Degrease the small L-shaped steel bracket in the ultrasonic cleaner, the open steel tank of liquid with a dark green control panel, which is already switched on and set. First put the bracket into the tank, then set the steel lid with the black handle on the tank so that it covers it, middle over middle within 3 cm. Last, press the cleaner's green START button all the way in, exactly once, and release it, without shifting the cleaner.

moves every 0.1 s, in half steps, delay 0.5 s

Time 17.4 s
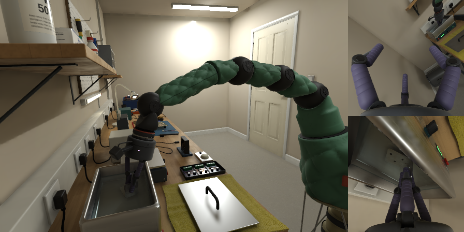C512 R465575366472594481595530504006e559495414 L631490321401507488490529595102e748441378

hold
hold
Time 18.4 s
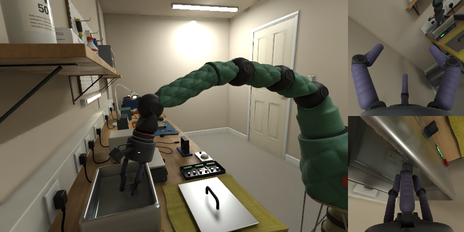C512 R465576365472594481595529504034e559495414 L631490321401507488490529595102e748441378

R525412512517470509500
R539412515518464510500
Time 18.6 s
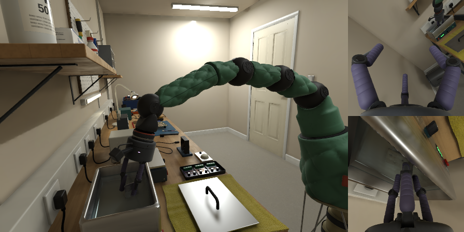C512 R465576366472594481595529504034e559495414 L631490321401507488490529595102e748441378

R552428519521460510503
R563456520521460510500
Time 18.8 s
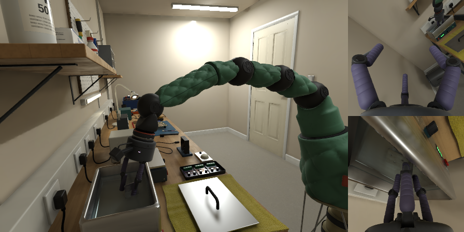C512 R465575366472594481595530506034e559494415 L631490321401507488490529595102e748441378

R570480518522458509505
R575498520522458509500
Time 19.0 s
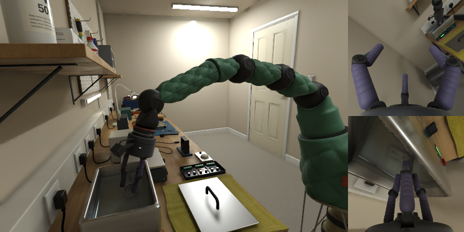C512 R466569366471594482594531513034e561489415 L630490321401507488490529595102e748441378

R580510520522458509507
R590518522522458512500
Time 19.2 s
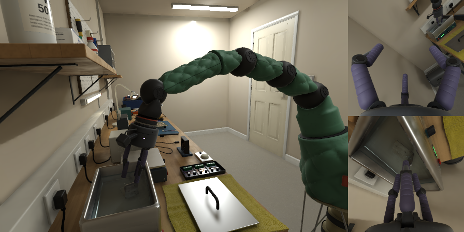C512 R469562367470594484591533524034e564482417 L631490321401507488490529595102e748441378

R601524525521458510500
R614530526521460510500
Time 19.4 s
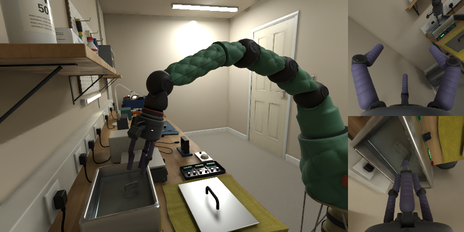C512 R474559369469594487587534536034e567475419 L631489321401507488490529595102e748441378

R622534529521460510500
R631536529520462509500e546454525
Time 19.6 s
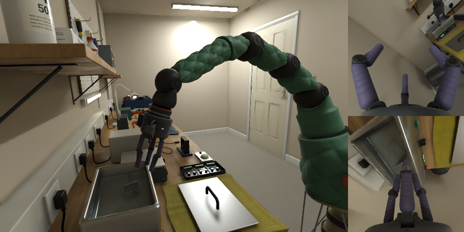C512 R480559370468594489581533549041e570470421 L631490321401507488490529595102e748441378

R632538531518464507504
R628538529518464507500
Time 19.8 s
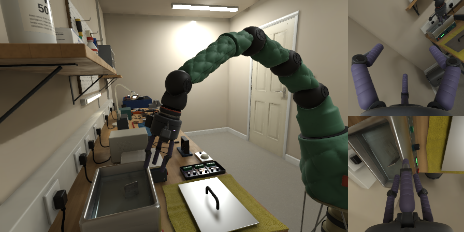C512 R487561372466594491573532560041e574466424 L630490321401507488491529595102e748441378

R621538528520464509506
R614534526520462509500
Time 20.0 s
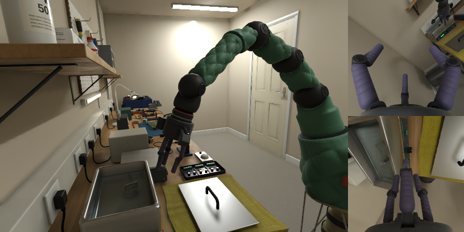C512 R496564374464593492565531570041e578461426 L631489321401507488491529595102e748441378

R604532525520464509500
R586524520515470507500
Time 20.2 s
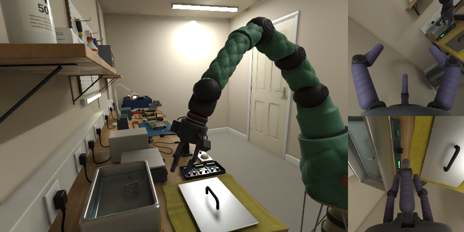C512 R506567377462592494556528578041e582458428 L631490321401507488491529595102e748441378

R562518515513478504500
R537510509
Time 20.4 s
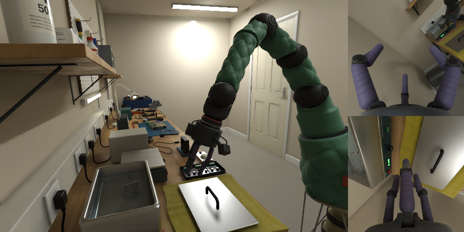C512 R516571379461592495547525584042e586456430 L631490321401507488491529595102e748441378

R518504505504494501500
hold
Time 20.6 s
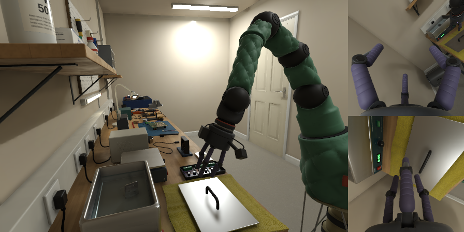C512 R526574381459591496537522590047e589455431 L631489321401507488491529595102e748441378

hold
hold
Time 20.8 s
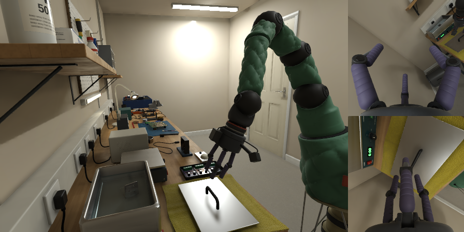C512 R532576383457590496529518594047e592455432 L631489321401507488490529595102e748441378

hold
R493512501500500500496
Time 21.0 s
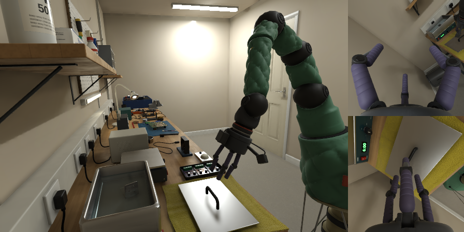C512 R535577383456590496526516595047e592455432 L631489321401507488490529595102e748441378

R484530501500500500492
R474552502
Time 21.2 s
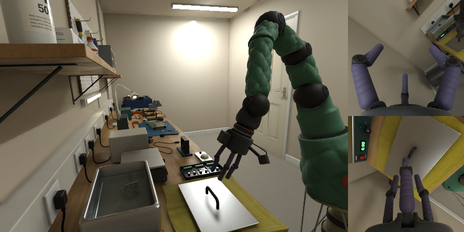C512 R536577383456590497525516595047e592455432 L631490321401507488490529595102e748441378

R467562501500498500500
R467566501
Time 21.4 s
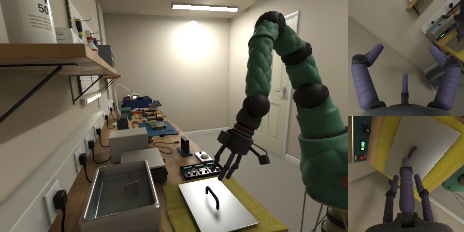C512 R536577383456590497525516595047e592455432 L631490321401507488490529595102e748441378

R469562499
R473556501
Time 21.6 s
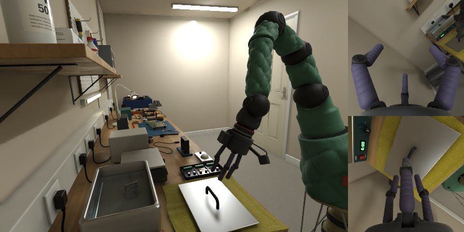C512 R535578383456590497525516595047e591456431 L631489321401507488490529595102e748441378

R479544501
R487528501
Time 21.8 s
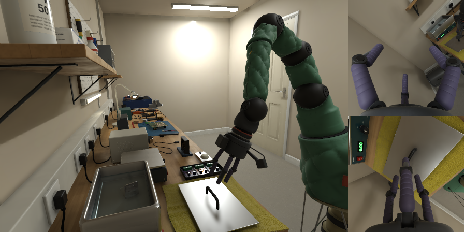C512 R533583383456590497525516595041e588460429 L631490321401507488490529595102e748441378

hold
hold
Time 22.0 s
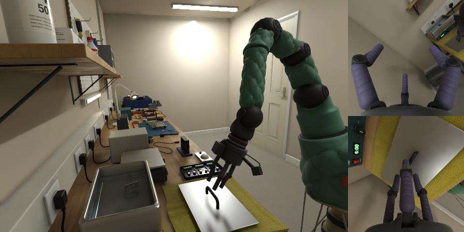C512 R530589383457590497525516596039e585464427 L631490321401507488490529595102e748441378

R503498500500500500461
hold
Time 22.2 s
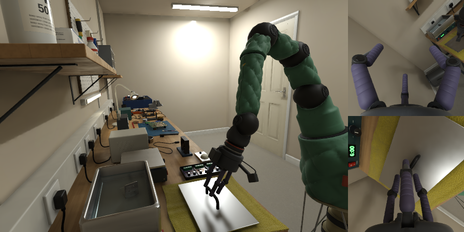C512 R527593383457590497525515596039e583468426 L631490321401507488490529595102e748441378

hold
hold
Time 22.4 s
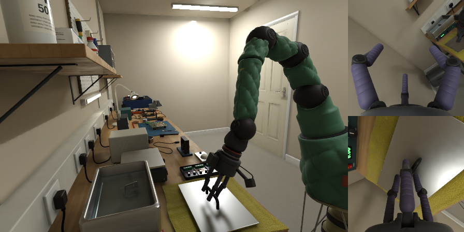C512 R526596383457590496525516596039e582469426 L631490321401507488490529595102e748441378

hold
hold
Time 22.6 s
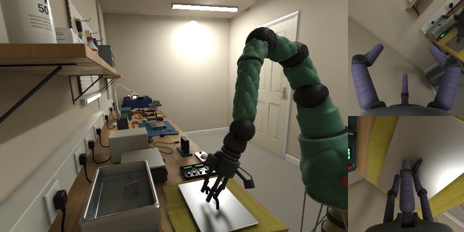C512 R526596383457590496525516596039e582469426 L631489321401507488490529595102e748441378

hold
hold
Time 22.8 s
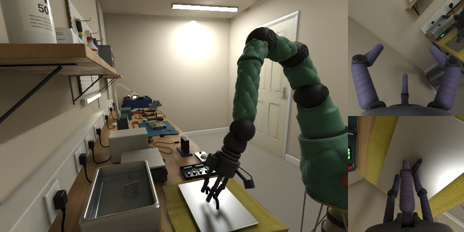C512 R526596383457590496525516596029e582469426 L631490321401507488490529595102e748441378

R503474500
R503450500
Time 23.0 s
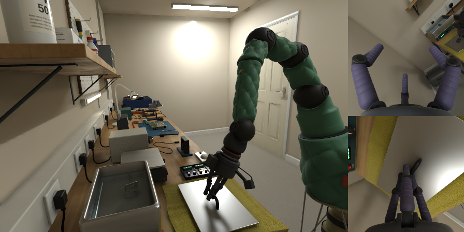C512 R526597383457590496525516596016e582469426 L631490321401507488490529595102e748441378

R501412501
R500382500
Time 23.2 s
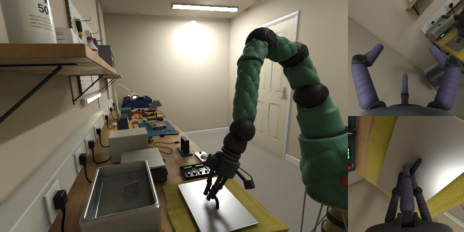C512 R526597383457590496525516596016e582469426 L631490321401507488490529595102e748441378

R493364498
R483356494
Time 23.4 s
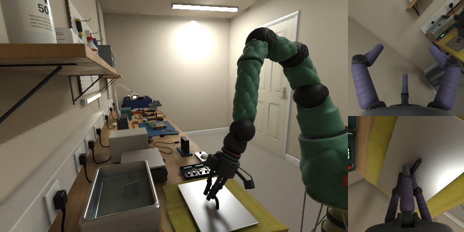C512 R526597383457590496525516596016e582469426 L631490321401507488490529595102e748441378

R462362487
R440370478
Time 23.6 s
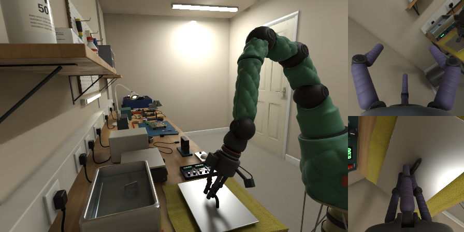C512 R526593383457590496524516596016e584465427 L630490321401507488490529595102e748441378

R413392470
R393416464
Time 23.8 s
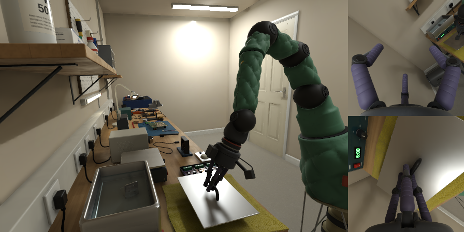C512 R526583383456590496525516596016e587459430 L631489321401507488490529595102e748441378

R379444461
R371466458
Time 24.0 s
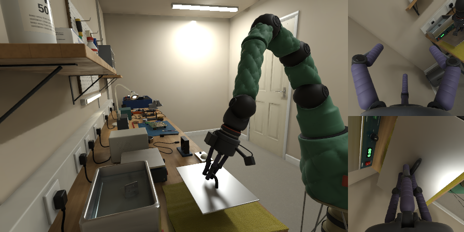C512 R524572383456590496525516596016e590453432 L631489321401507488490529595102e748441378

R365480458500498503500
R364490456
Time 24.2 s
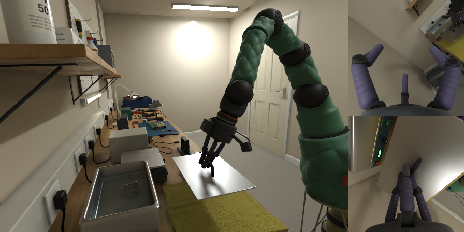C512 R519562381457590497525515596016e590451433 L631489321401507488490529595102e748441378

R362494455
R365498455
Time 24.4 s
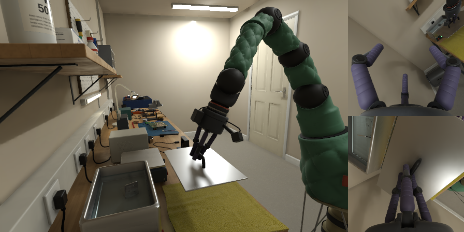C512 R510556378457590497525515596016e587452430 L631490321401507488490529595102e748441378

R372502459
R381508462
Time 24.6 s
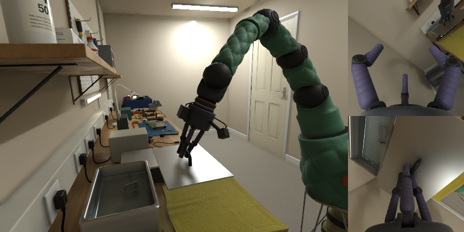C512 R499554374457590497525515596016e581457426 L631490321401507488490529595102e748441378

R404514470
R431520477
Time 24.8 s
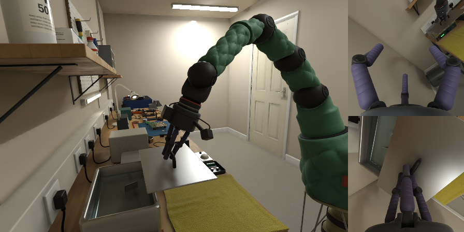C512 R488553371457590497524515596016e575464421 L631490321401507488490529595102e748441378

R461516488
R482506495
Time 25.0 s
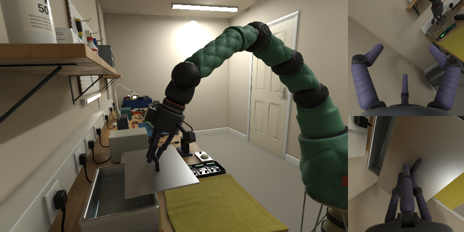C512 R476553367457590497524515596016e569473416 L631490321401507488490529595102e748441378

hold
hold
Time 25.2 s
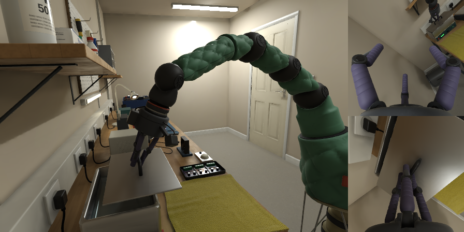C512 R467555364457590496524515596016e564483410 L630490321401507488490529595102e748441378

hold
hold
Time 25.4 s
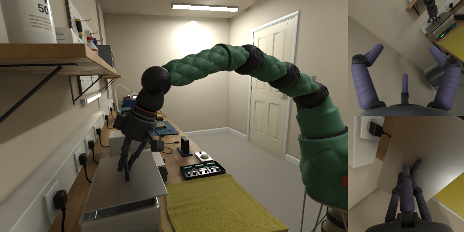C512 R461557362457590496524515596016e562491407 L630490321401507488490529595102e748441378

R504496501
R504500501
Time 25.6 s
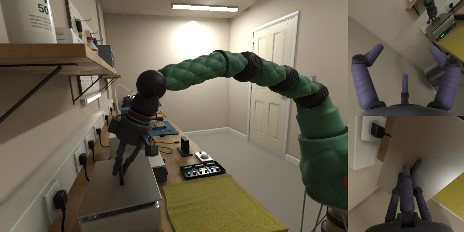C512 R459558361456590496524515596016e562493407 L631490321401507488490529595102e748441378

R503504503
R503508503
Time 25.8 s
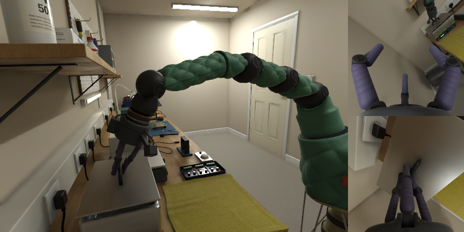C512 R459558361456590496524516596016e562493407 L631489321401507488490529595102e748441378

R503508503
R504508501
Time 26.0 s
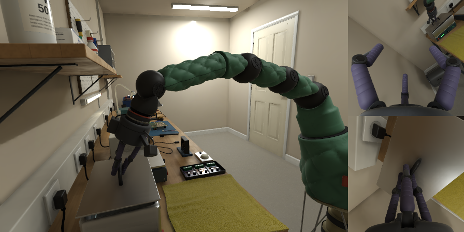C512 R459558361456590496524515596016e562493407 L631490321401507488490529595102e748441378

R506506500
R506504500
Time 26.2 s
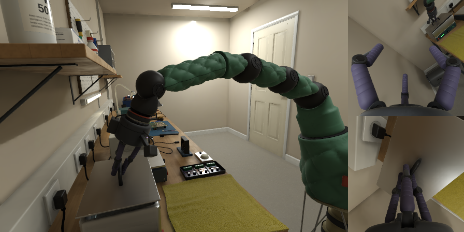C512 R459558361456590496524515596016e562493407 L631490321401507488490529595102e748441378

R504504501
R504504501
